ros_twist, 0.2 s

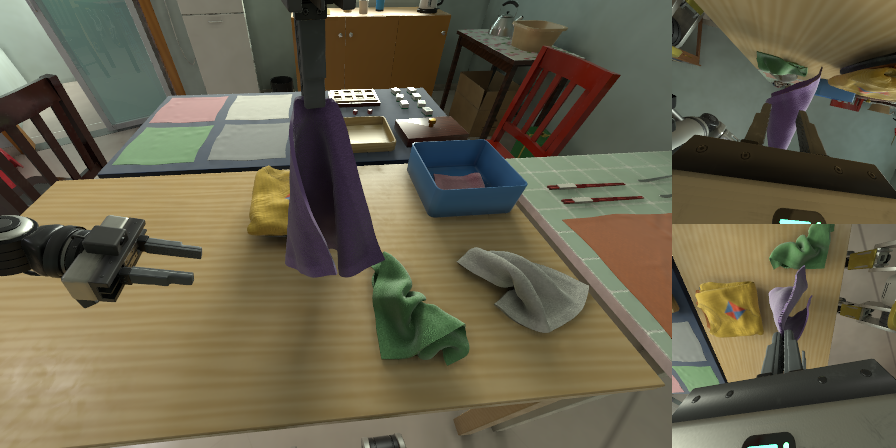R 404 -14 1133, 4 0 -100, -99 -15 -4, 4. L 375 184 908, -2 -95 -31, 100 -2 0, 36. Base. Head -6 46. Camera 120 -8 1234, 69 -7 -72, -10 -99 0

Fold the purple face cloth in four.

right_twist: {linear: {x: -0.003, y: 0.001, z: 0.000}, angular: {x: -0.04, y: 0.00, z: 0.57}}
right_gripper: {position: 0.000}
left_twist: {linear: {x: 0.000, y: 0.000, z: 0.000}, angular: {x: 0.00, y: 0.00, z: 0.00}}
left_gripper: {position: 0.036}
cmd_vel: {linear: {x: 0.000, y: 0.000}, angular: {z: 0.00}}
head: {pan: 0.00, tilt: 0.00}
